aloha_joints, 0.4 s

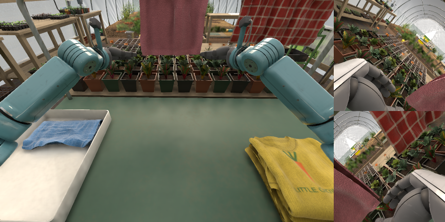R joints 82 33 -47 88 35 -55 126, 757 -151 272, 60 77 -22, 72 -64 -27, 30, tips 15 24 124, 21 69 126, 4 70 125. L joints 83 31 -50 86 33 -54 128, 764 140 267, 61 -76 -22, -72 -64 26, 30, tips 15 -24 125, 21 -69 125, 4 -70 125. Torso joints 191. Base. Head 0 40. Camera 205 0 453, 77 0 -64, 0 -100 0
[1.448, 0.542, -0.867, 1.503, 0.573, -0.949, 2.232, 0.32, 0.015, -0.024, 0.125, 0.021, -0.069, 0.125, 0.004, -0.070, 0.125, 1.426, 0.569, -0.822, 1.538, 0.609, -0.965, 2.192, 0.31, 0.015, 0.024, 0.124, 0.021, 0.069, 0.126, 0.004, 0.070, 0.125, 0.191, 0.000, 0.000, 0.000, 0.000, 0.699]

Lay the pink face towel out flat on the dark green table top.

[1.483, 0.455, -0.878, 1.364, 0.562, -0.905, 2.194, 0.31, 0.015, -0.024, 0.125, 0.021, -0.069, 0.125, 0.004, -0.070, 0.125, 1.456, 0.515, -0.828, 1.442, 0.602, -0.943, 2.164, 0.31, 0.015, 0.024, 0.124, 0.021, 0.069, 0.126, 0.004, 0.070, 0.125, 0.191, 0.000, 0.000, 0.000, 0.000, 0.699]
